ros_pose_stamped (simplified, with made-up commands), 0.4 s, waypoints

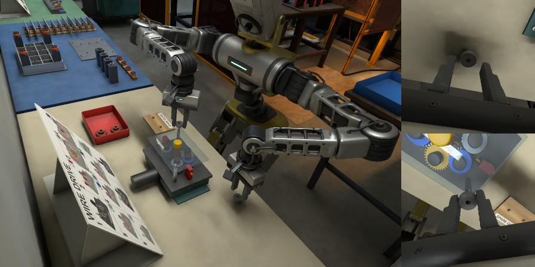R 383 14 964, 1 0 -100, 66 -75 1, 25. L 353 285 860, -1 0 -100, -14 -99 0, 38. Base. Camera 857 584 1517, -56 -55 -62, -75 65 10
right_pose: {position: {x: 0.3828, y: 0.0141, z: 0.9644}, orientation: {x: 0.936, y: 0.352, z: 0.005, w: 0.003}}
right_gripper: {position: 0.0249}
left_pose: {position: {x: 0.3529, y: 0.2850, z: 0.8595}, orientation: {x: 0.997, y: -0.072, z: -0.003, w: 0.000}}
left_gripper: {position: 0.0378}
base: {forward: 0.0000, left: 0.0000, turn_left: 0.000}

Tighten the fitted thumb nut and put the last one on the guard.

right_pose: {position: {x: 0.3832, y: 0.0137, z: 0.9571}, orientation: {x: 0.937, y: 0.349, z: 0.005, w: 0.002}}
right_gripper: {position: 0.0195}
left_pose: {position: {x: 0.3529, y: 0.2849, z: 0.8600}, orientation: {x: 0.997, y: -0.073, z: -0.002, w: 0.000}}
